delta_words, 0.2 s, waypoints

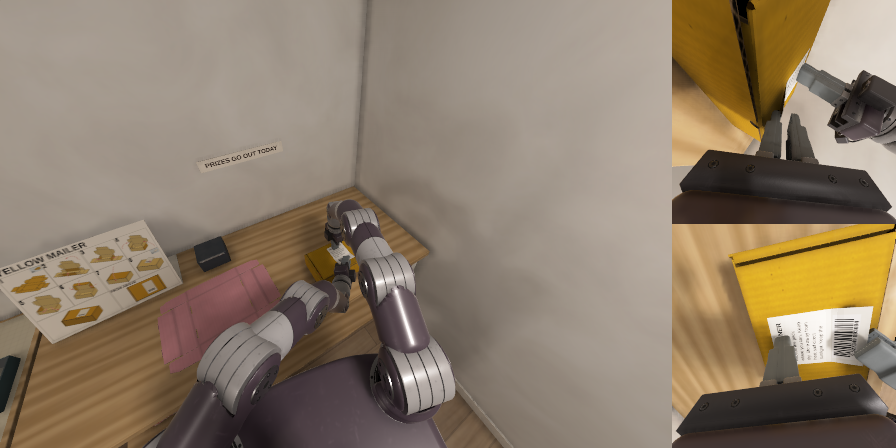R -5 772 634, -3 100 5, 53 6 -84, 0. L 43 761 547, 17 29 94, -20 -93 32, 13. Base. Camera 863, 0 71 71, 100 0 0

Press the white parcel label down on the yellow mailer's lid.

R left 1 down 11 tipaway 0 L left 3 up 7 near 32 tipaway 0 open 1 B500500500
